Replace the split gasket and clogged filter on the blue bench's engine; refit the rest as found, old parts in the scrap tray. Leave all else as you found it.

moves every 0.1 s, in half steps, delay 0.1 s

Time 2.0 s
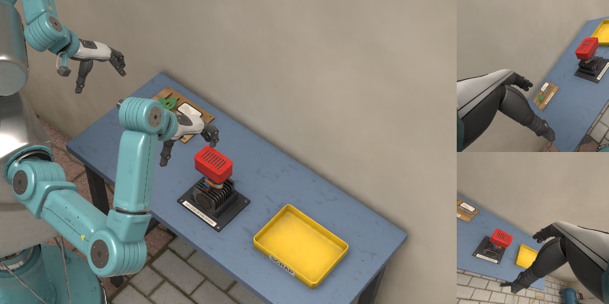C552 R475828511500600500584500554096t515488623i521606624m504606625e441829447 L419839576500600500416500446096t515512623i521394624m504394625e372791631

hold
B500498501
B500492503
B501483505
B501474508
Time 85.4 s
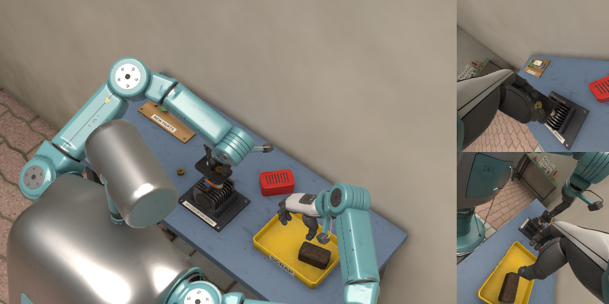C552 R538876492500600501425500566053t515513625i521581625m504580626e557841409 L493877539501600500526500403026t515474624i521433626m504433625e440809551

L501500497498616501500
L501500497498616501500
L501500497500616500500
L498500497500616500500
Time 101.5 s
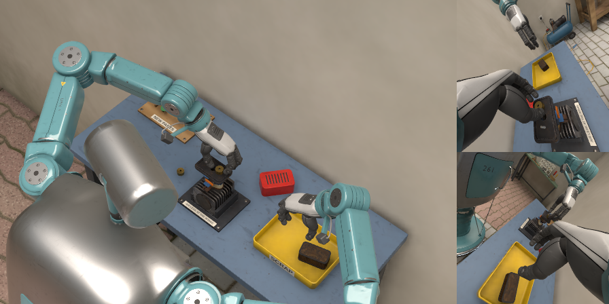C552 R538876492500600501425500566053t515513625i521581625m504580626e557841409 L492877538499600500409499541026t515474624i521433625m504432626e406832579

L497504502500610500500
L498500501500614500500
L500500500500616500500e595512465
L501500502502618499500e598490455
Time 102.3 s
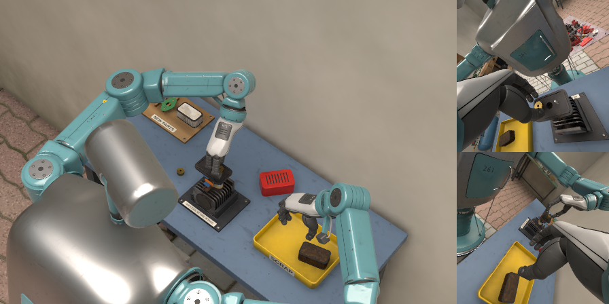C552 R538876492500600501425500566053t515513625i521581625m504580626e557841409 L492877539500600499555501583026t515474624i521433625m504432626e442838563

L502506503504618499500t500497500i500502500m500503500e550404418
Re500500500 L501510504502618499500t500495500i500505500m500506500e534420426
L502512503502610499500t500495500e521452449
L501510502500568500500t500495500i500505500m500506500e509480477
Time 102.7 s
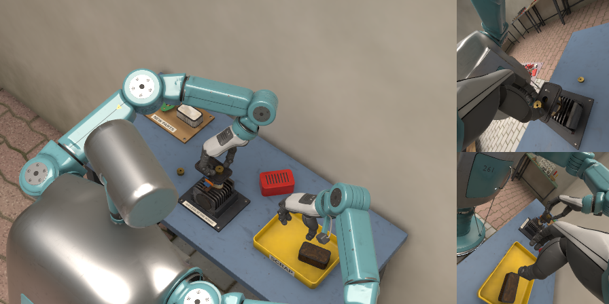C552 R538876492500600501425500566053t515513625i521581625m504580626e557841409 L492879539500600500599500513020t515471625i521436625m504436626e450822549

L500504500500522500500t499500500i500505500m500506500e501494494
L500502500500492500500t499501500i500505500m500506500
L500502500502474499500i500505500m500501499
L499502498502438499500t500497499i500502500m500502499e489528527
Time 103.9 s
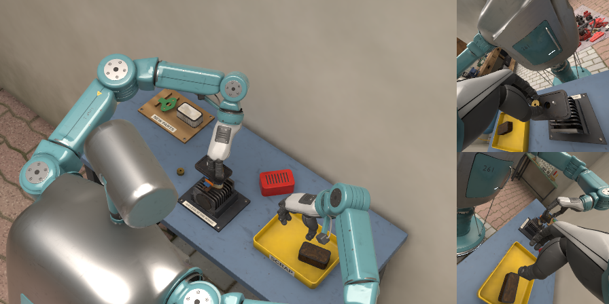C552 R538876492500600501425500566053t515513625i521581625m504580626e557841409 L492880538500600501502499600012t515469624i521442625m503441626e424829572

L502500499499382498500
L503500501499384498500e419430495
L503500501499386498500
L502500499500392500500e472370427
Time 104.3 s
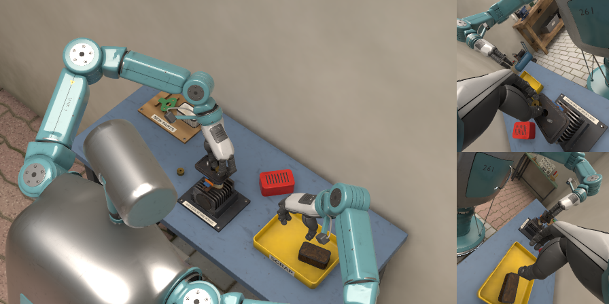C552 R538876492500600501425500566053t515513625i521581625m504580626e557841409 L492880538499600500426499567012t515469624i521442625m503441626e408814572

L503500498500398500500
L501500502500414500500
L499498503500438500500
L499498503500456500500e531444397
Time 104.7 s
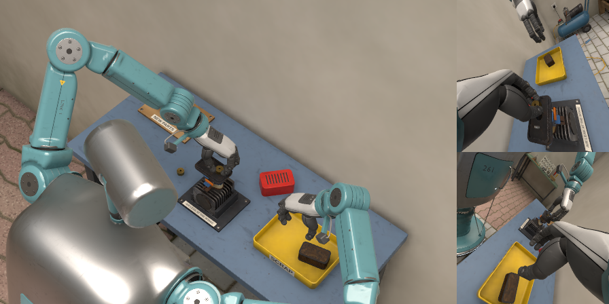C552 R538876492500600501425500566053t515513625i521581625m504580626e557841409 L493880538500600500400500506012t515469624i521442625m503441626e412788545

L499500503502462499500e521470431
L499500503501464502500e515484454
L499500503501464502500e510490472
L499500503501458502500e509496484
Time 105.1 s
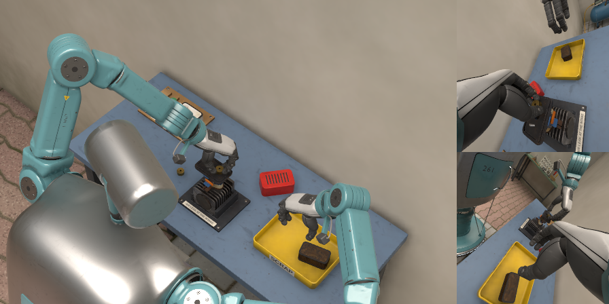C552 R538876492500600501425500566053t515513625i521581625m504580626e557841409 L493880538499600499402499478012t515468624i521442625m503441626e416783534

L499500503502434499500e514504500
L501500504502410499500e527516515
L501500504502394499500e547530526
L501500504500386500500e566546533
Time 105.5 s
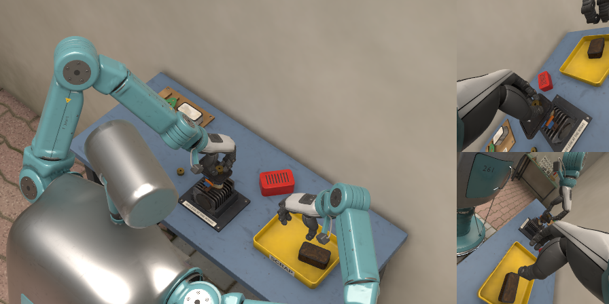C552 R538876492500600501425500566053t515513625i521581625m504580626e557841409 L493880538500600500427500432012t516468624i521442625m503442626e421786536

L499500503500382500500e577562539
L499498503500382500500e582578543
L498500504501382502500t500480493e582588536
L498500504501382502500e573594533
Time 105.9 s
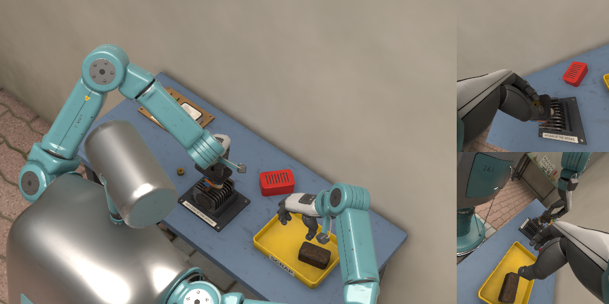C552 R538876492500600501425500566053t515513625i521581625m504580626e557841409 L493879539501600499504499400012t516468624i521442625m503442626e438801544

L498500501500382500500e567608534
L497498502500386500500e550596527
L497496502501422502500
L498492501501466502500
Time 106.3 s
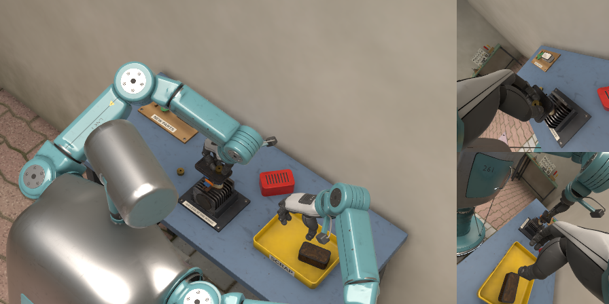C552 R538876492500600500425500566053t515513625i521581625m504580626e557841409 L493879539501600499576499435012t516468624i521442625m503442626e448819549

L500488500t500482494
L498486501t499486496i499510496m501507497
L500484500
L500482500e496484493
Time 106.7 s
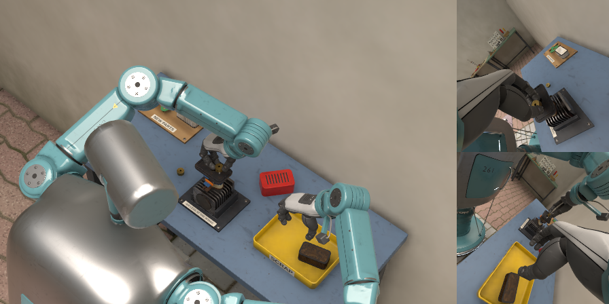C552 R538876492500600501425500566053t515513625i521581625m504580626e557841409 L492876539500600500581500441012t515469624i521442625m504441626e448818549

L500486500i500509497e497484492
hold
hold
hold
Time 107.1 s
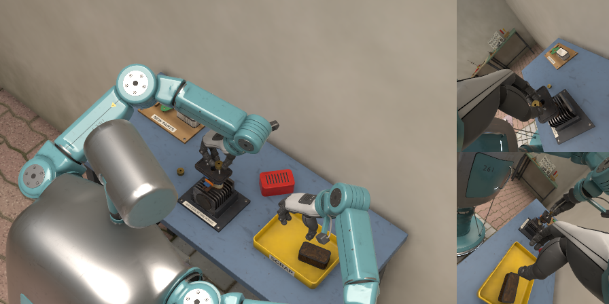C552 R538876492500600501425500566053t515513625i521581625m504580626e557841409 L492874539500600500581500441012t515470625i521443625m504441626e447816548

L497488507500522500500
R498496501t500498500i500502500m500503500 L492478517500546500500e470468509
R488486511t500492500i500508500m500508500 L484478530500576500500e443450519
R475474524t500487500i500513500m500513500 L479486541500602500500t501483494i499509496e421460544
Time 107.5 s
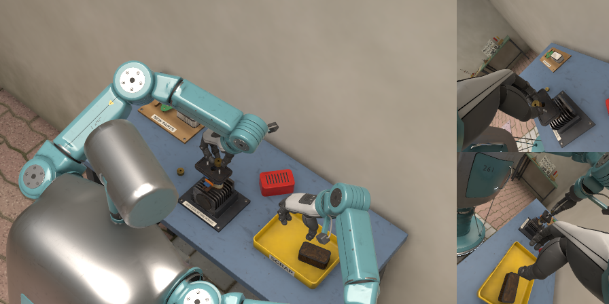C552 R538875492500600501425500566055t515512625i521582625m504582626e557840410 L492872542500600500565500424012t515470625i522443625m504441626e441810550

R454470546t500483500i500517500m500517500 L477494545500614500500t501481494i499511496m501508497e404480565
R432474568t500482499i500514500m500518500 L478502546500616500500t502479493i498512495m501509496e392500576
R420482581t500487498i500510499m500513499 L477510547500616500500e380520579
R416488586i500507498 L475518546498618501500e368544580
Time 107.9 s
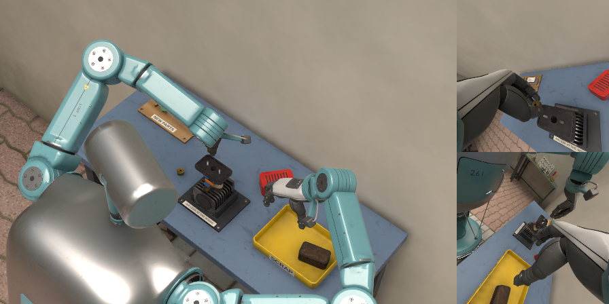C552 R527870503500600500425500566095t515492624i521601626m504602626e558835424 L487871551500600500488500401012t515469624i521443625m504441626e419809565

R412492588 L475526546498618501500e362564572
R414496587 L475534548500614500500e364574556
R422502577 L477546547502604499500e386578539
R431504569 L479554543500592500500e410572525
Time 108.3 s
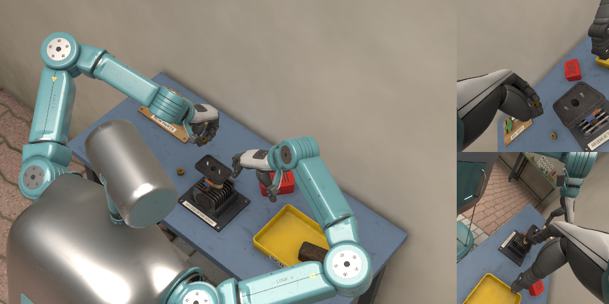C552 R509868522500600500425500566096t515488623i521602625m504606625e554829445 L482877561500600500418499443012t515469624i520443625m504441626e392824577

R434506567 L480568542500582500500
R432512570 L482592541500570500500
R434518567 L483610538500550500500
R453522549500500500500 L486614526500526500500
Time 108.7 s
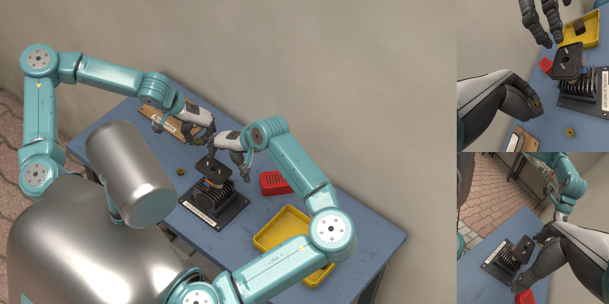C552 R494870537500600500425500566096t515488623i521602625m504606625e547828462 L478894570499600500400499495012t515469624i520443625m504441626e383838580

R473520528 L495600513e502540506
R490512510 L498574504502502499500t502480494i500511496e509524503
L498550501
L500536500
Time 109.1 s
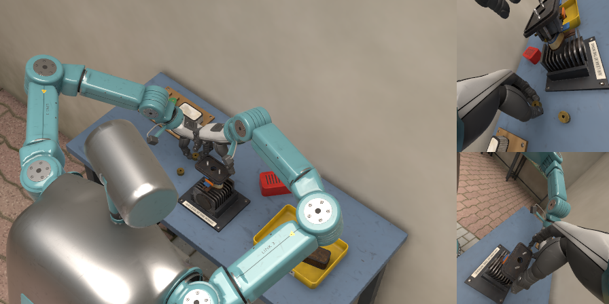C552 R489874542500600500425500566096t515488623i521602625m504606625e544829466 L476912573500600500400500503012t515469624i520443625m504441626e383844581

R500500500 L500526500t501485496i500508497m500507497
L500512500
hold
Li499508497
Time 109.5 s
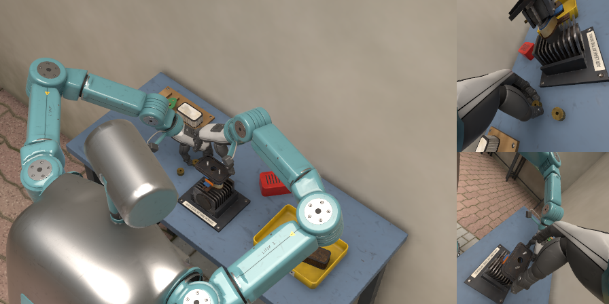C552 R489874542500600500425500566096t515488623i521602625m504606625e544829466 L476917573500600500400500503012t515469625i522443625m504441626e384847581

L500500500
hold
Lt501486496
R500514500 Lt500493498i499504499m500503499
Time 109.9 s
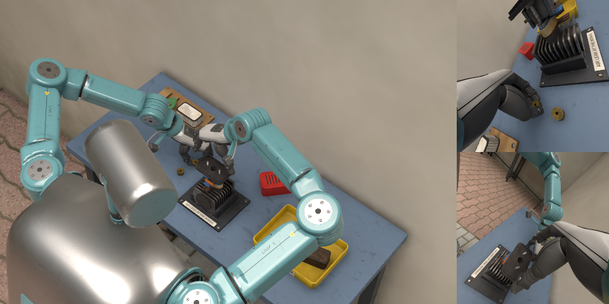C552 R489874542500600500425500566096t515488623i521602625m504606625e544829466 L476917573500600500400500503012t515469625i522443625m504441626e384847581

R502534499t500503501i501500500m501497500e504512499 Lt500501500i500499500m500499500
R502546499e504516502
R500546500t500504501i500501499m500498500e504514499 Lt500501500i500498500m500498500
R500532500t500507501i500499500m500494501e504514499 Lt500502500i500498500m500498500
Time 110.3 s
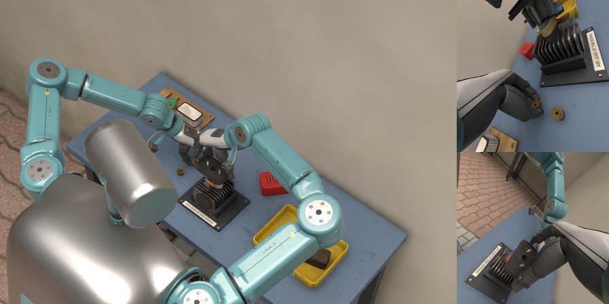C552 R489881542500600500425500566096t515490624i521600626m504604625e545832466 L476917573500600500400500503016t515471625i522441625m504440626e384847581

R500514500e501508502 Lt500503500i500497500m500497500
Rt500505500i500502499m500494500e500500500 Lt500505500i500493500m500493500
Rt500499500i500505499m500496500 Lt500502500i500494500m500494499
Rt500499500m500496499 Lt500500499m500496499
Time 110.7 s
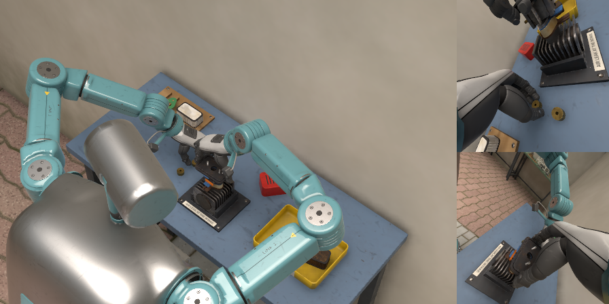C552 R489884542500600500425500566089t515495624i521598626m504598625e545833467 L476917573500600500400500503024t515475625i522436625m504435626e384847581

Rt500505501i500502499m500499500
Rt500512501i500498500m500498500 Lm501500500
Rt500516502i500494502m500496501 Li500499500m501499500
Rm500495500 L500486500t500501500i500498500
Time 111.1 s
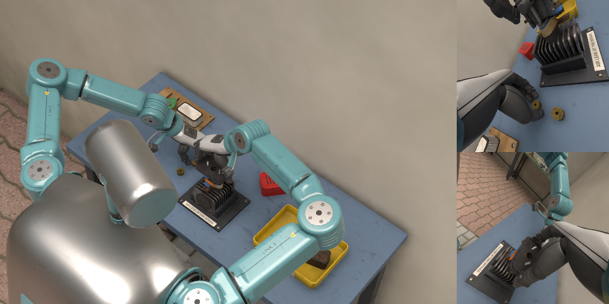C552 R489884542500600500425500566087t515496624i521599626m504598625e545833467 L476917573500600500400500503026t515474624i522433625m504433625e384847581

Rm500494500 L500462500
Ri500494501m500493500 L498434501500502500500
L494414502500506500500
R500500500 L482402505498516501500
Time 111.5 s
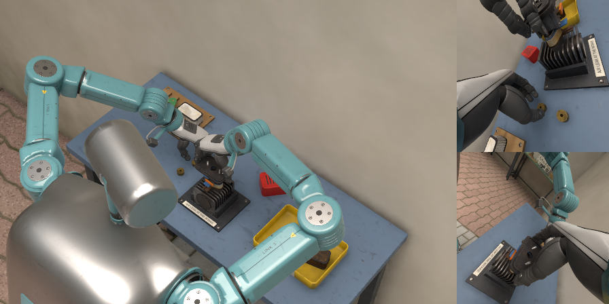C552 R489884542500600500425500566086t515497625i521599626m504598625e545833467 L476907573500600500400500504028t515475624i522432625m504432625e381842581

L471396510498528501500e469468490
L457396515500540500500
L445402515500550500500
L438416515500558500500
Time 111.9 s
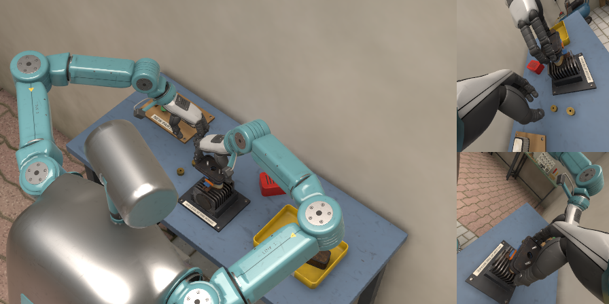C552 R489884542500600500425500566086t515497625i521599626m504598625e545833467 L470888575500600500402500522028t515475624i522432625m505432625e376838579

L437430518498560501500
L446448517498552501500
L459468514501538502500
L474486508501522502500
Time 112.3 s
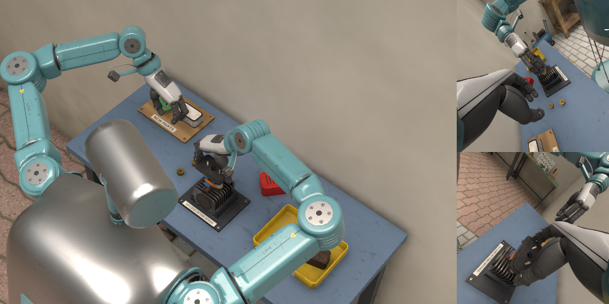C552 R489884542500600500425500566086t515497625i521599626m504598625e545833467 L457872578501600500421501561028t515475624i522432625m505432625e372837578

hold
L498500501
hold
hold
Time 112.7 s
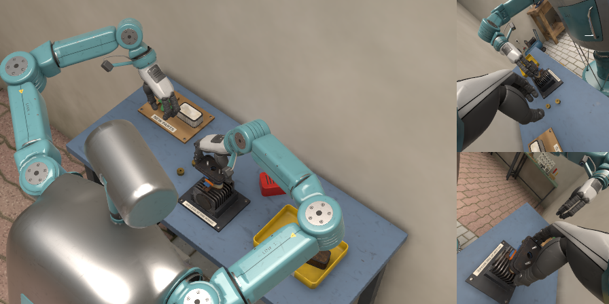C552 R489884542500600500425500566086t515497625i521599626m504598625e545833467 L454871579500600500425500566028t515475624i522432625m505432625e372837578

R500486500
R500472500
R500464500
R503464501 L500500500500502500500
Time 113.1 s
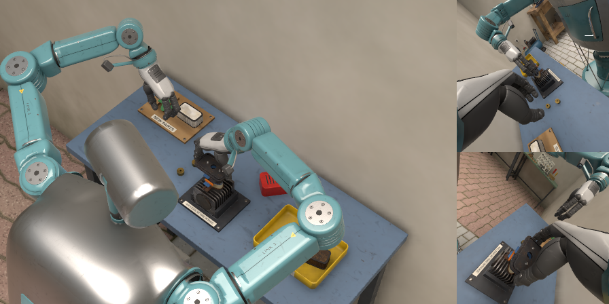C552 R489880542500600500425500566086t515497625i521599626m504598625e545831466 L455871579500600500425500566028t515475624i522432625m505432625e372837578

R518466505500508500500
R539472512500518500500
R569484521500532500500e509484477
R594500528500544500500e511486473
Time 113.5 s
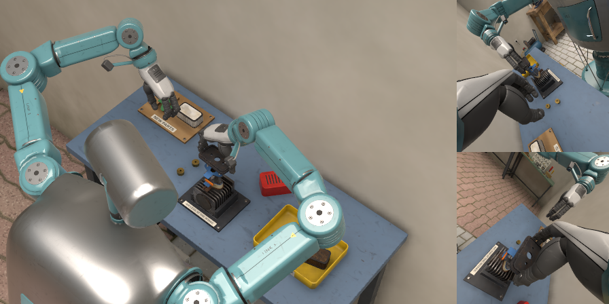C552 R495873544500600500431500573086t515497625i521599626m504598625e546828463 L454871579500600500425500567028t515475624i522432625m505432625e373837578

R606518532500550500500
R606534532500552500500
R601552531500550500500
R593566526501544497500
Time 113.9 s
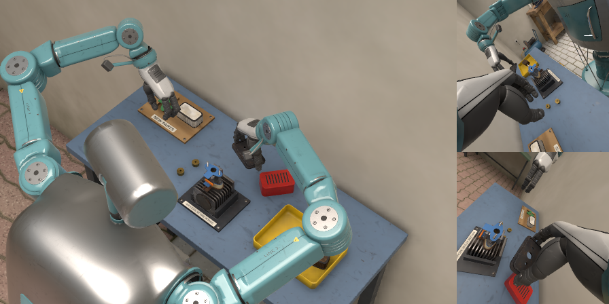C552 R517878550499600500462500592086t515497625i521599626m504598625e548830460 L455871579500600500425500567028t515475624i522432625m505432625e373837578

R572580521501534497500e505524504
R552586516502524499500e503524508
R526574509500514500500 Le500492500
R509552503
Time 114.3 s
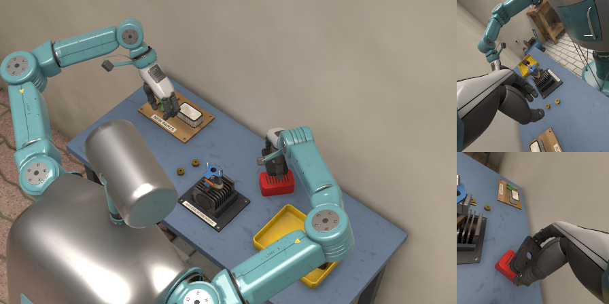C552 R531895554500600500484500599086t515497625i521599626m504598625e549835461 L455871579500600500425500567028t515475624i522432625m505432625e373837578

R500526500
R500510500
hold
hold
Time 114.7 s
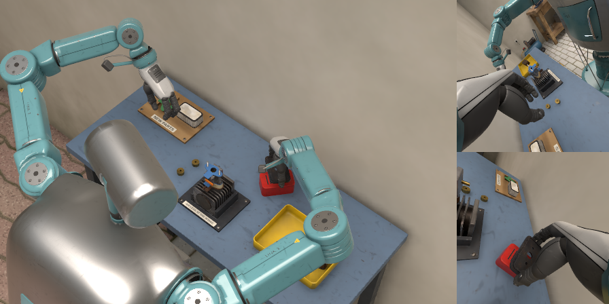C552 R531900554500600500485500599086t515497625i521599626m504598625e549837462 L455871579500600500425500567028t515475624i522432625m505432625e373836578

R500512500503498493500
R500526500502498489500
R500538500502498492500
R500540500
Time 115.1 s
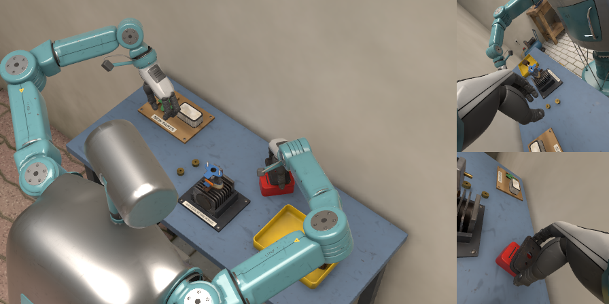C552 R532903554505600501484500599086t515497625i521599626m504598625e549837462 L455871579500600500425500567028t515475624i522432625m505432625e373836578

R502534499
R500522500
hold
R500502500
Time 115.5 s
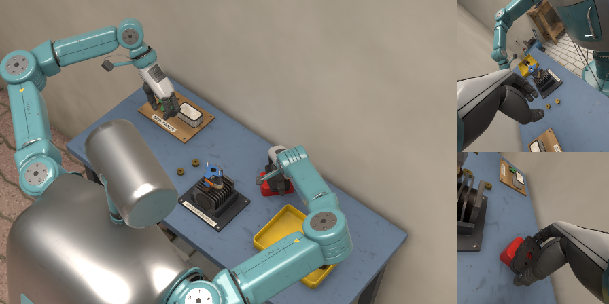C552 R532910554506600501484499599086t515497625i521599626m504598625e549840463 L455871579500600500425500567028t515475624i522432625m505432625e373836578

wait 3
Rt500506501i500497501m500497500
R500502500t500499500i500499500m500499500
Ri500501500m500501500
Rt500499500i500502500m500502500
Rt500499500i500503499m500503500
hold
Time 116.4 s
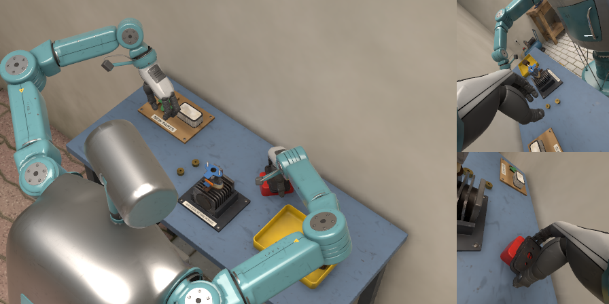C552 R532910554506600501484500599090t515495625i521601626m504599625e549840463 L455871579500600500425500567028t515475624i522432625m505432625e373836578

hold
hold
R500490500i500505498m500494500
R500470500
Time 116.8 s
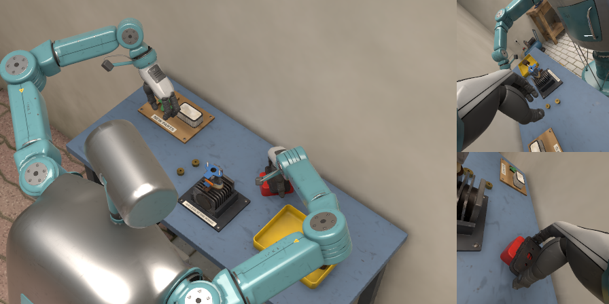C552 R532909554505600501484499599091t515493624i521599626m504600625e549840463 L455871579500600500425500567028t515475624i522432625m505432625e373836578

R497444499t501506501i500502499m500498500
R493422497t501512502i500497501m500499501e496456491
R479404495500496500500t500501500i500503499m500497500e494446485
R462396490500492500500t500501499i500499499m500495500e493448486
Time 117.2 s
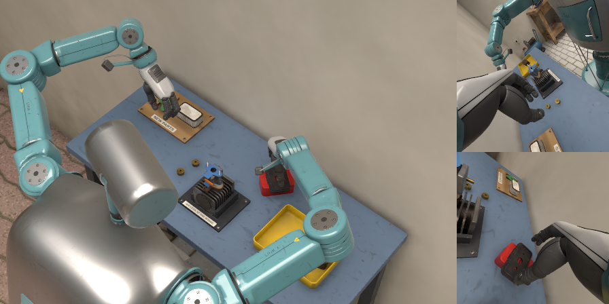C552 R531897554506600502483499599081t515501626i521597627m504597626e549835461 L455871579500600500425500567028t515475624i522432625m505432625e373836578

R442402482498482501500i500495499e492456488
R423416475498468504500t500502499m500497500e494470495
R406434472498456504500t500504500m500498500e491482501
R394454468498448504500i501507499m500498500
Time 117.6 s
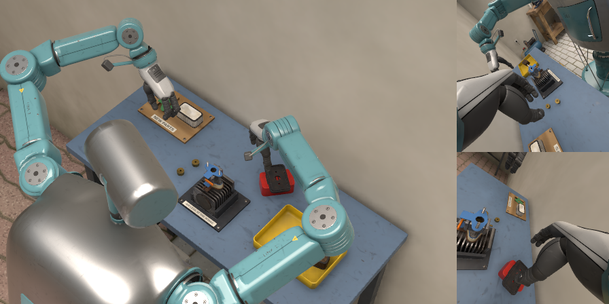C552 R514876549504600502462500593076t515501624i521591626m504591625e547825459 L454871579500600500425500567028t515475624i522432625m505432625e372836578

R394474468498446504500t500510501i500502500m500496500
R399490469496446505500t500501500i500498499m500499500
R417504474496454505500i500498499
R443514483498468504500i500498499e491514523
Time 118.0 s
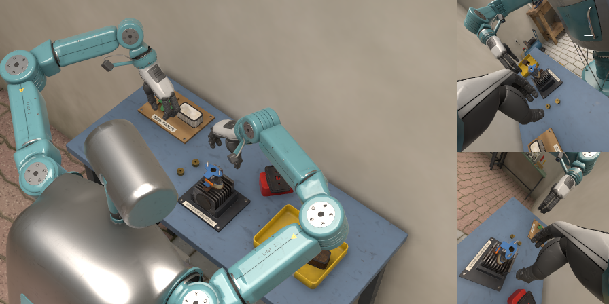C552 R493872543501600501431500572071t515505625i521592625m504589625e545828464 L454871579500600500425500567028t515475624i522432625m505432625e373836578

R467516491498482501500i500498500m500501500
hold
hold
hold
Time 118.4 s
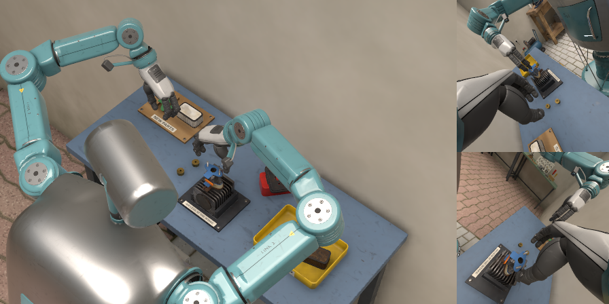C552 R489874541500600500425500566072t515503625i521590625m504590625e544828466 L455871579500600500425500567028t515475624i522432625m505432625e373836578

Lt500502501i499498501
Lt500509502i498489502m500507496
Lt500522502i496476502m501522477
Lt500531499i495469498m501524461
Lt501529497i496474496m503514459
